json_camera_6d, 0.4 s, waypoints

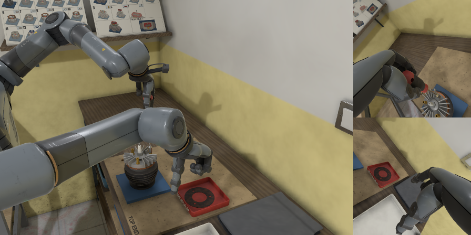R 35 152 736, 1 90 43, 68 -32 66, 71, tips 17 -13 122, 29 105 124, 6 43 74, -13 40 66. L -98 -50 1008, 1 90 43, -2 43 -90, 31, tips 16 -23 123, 26 -72 125, 6 -70 124, -13 -40 67. Base. Camera 738, -2 -90 -43
{"right": {"position": [0.035, 0.152, 0.736], "rotation": [-0.731, -0.290, 0.618, 0.682, -0.324, 0.655], "gripper": 0.071, "thumb": [0.017, -0.013, 0.122], "index": [0.029, 0.105, 0.124], "middle": [0.006, 0.043, 0.074], "ring": [-0.013, 0.040, 0.066]}, "left": {"position": [-0.098, -0.050, 1.008], "rotation": [1.000, -0.002, -0.028, -0.024, 0.433, -0.901], "gripper": 0.031, "thumb": [0.016, -0.023, 0.123], "index": [0.026, -0.072, 0.125], "middle": [0.006, -0.070, 0.124], "ring": [-0.013, -0.040, 0.067]}, "base": [0.000, 0.000, 0.000]}

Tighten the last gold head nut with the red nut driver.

{"right": {"position": [0.035, 0.152, 0.736], "rotation": [-0.731, -0.289, 0.618, 0.682, -0.324, 0.655], "gripper": 0.071, "thumb": [0.017, -0.013, 0.122], "index": [0.029, 0.105, 0.124], "middle": [0.006, 0.043, 0.075], "ring": [-0.013, 0.040, 0.066]}, "left": {"position": [-0.098, -0.050, 1.009], "rotation": [0.832, 0.235, -0.503, -0.555, 0.364, -0.748], "gripper": 0.010, "thumb": [0.018, -0.037, 0.121], "index": [0.025, -0.064, 0.123], "middle": [0.006, -0.063, 0.122], "ring": [-0.013, -0.040, 0.062]}, "base": [0.000, 0.000, 0.000]}
